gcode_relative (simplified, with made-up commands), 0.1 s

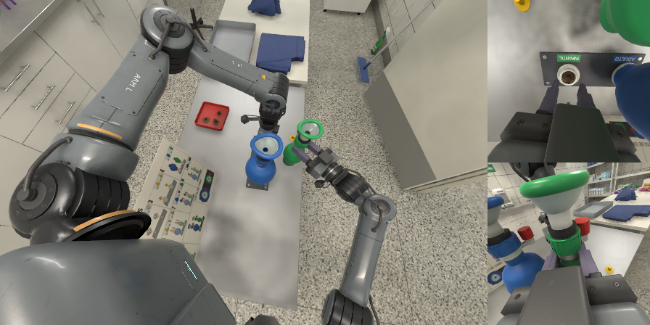R 540 135 963, 5 99 -14, 100 -5 0, 38. L 514 276 842, -1 0 -100, -86 -50 1, 38. Base. Head 49 67. Camera 198 44 1507, 25 29 -92, 76 -65 0

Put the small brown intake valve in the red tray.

T1 G91 G1 X0.0 Y0.0 Z0.0 A0.0 B0.0 C0.0 S0.0
